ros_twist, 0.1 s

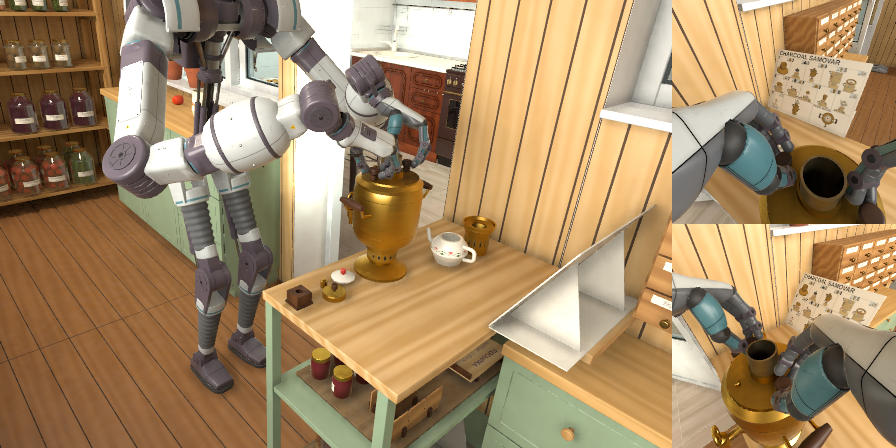R 667 -20 308, -30 47 -83, 84 54 0, 22, tips 22 37 153, 34 79 154, 10 79 154. L 679 103 307, 30 -32 -90, -72 -69 0, 20, tips 21 -38 154, 34 -78 154, 9 -79 155. Base. Camera 1365 -955 708, -59 68 -43, 74 67 5

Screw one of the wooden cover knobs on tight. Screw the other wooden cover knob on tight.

right_twist: {linear: {x: 0.000, y: 0.000, z: 0.000}, angular: {x: 0.00, y: 0.00, z: -0.33}}
right_gripper: {position: 0.019}
right_thumb: {thumb_x: 0.000, thumb_y: -0.014, thumb_z: 0.000}
right_index: {index_x: 0.000, index_y: -0.012, index_z: 0.000}
right_middle: {middle_x: 0.001, middle_y: 0.022, middle_z: 0.000}
left_twist: {linear: {x: -0.003, y: -0.002, z: -0.002}, angular: {x: -0.01, y: 0.00, z: -0.32}}
left_gripper: {position: 0.004}
left_thumb: {thumb_x: 0.009, thumb_y: -0.058, thumb_z: -0.023}
left_index: {index_x: -0.005, index_y: 0.014, index_z: -0.010}
left_middle: {middle_x: 0.000, middle_y: 0.019, middle_z: -0.013}
cmd_vel: {linear: {x: 0.000, y: 0.000}, angular: {z: 0.00}}
